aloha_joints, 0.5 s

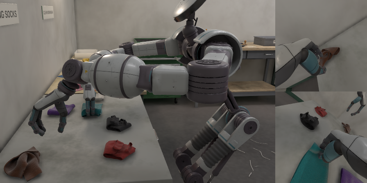R joints 107 47 -89 102 103 -56 -43, 677 -87 827, -1 -4 -100, 0 100 -4, 4, tips 23 48 152, 30 73 154, 6 72 154. L joints 123 68 -94 101 67 -59 41, 798 406 961, -1 0 -100, -100 -1 1, 45, tips 21 -25 153, 30 -90 155, 5 -90 154. Torso joints 393. Base. Camera 586 1332 1394, -12 -95 -30, -99 12 1
[2.141, 1.179, -1.641, 1.766, 1.175, -1.022, 0.714, 0.38, 0.021, -0.025, 0.153, 0.030, -0.090, 0.155, 0.005, -0.090, 0.154, 1.870, 0.819, -1.560, 1.781, 1.790, -0.969, -0.750, 0.03, 0.023, 0.048, 0.152, 0.030, 0.073, 0.154, 0.006, 0.072, 0.154, 0.393, 0.000, 0.000, 0.000]

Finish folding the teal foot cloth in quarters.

[2.142, 1.179, -1.640, 1.766, 1.175, -1.023, 0.714, 0.38, 0.021, -0.025, 0.153, 0.030, -0.091, 0.155, 0.005, -0.090, 0.154, 1.884, 0.817, -1.534, 1.791, 1.851, -0.947, -0.758, 0.00, 0.024, 0.067, 0.145, 0.029, 0.058, 0.148, 0.006, 0.065, 0.151, 0.393, 0.000, 0.000, 0.000]
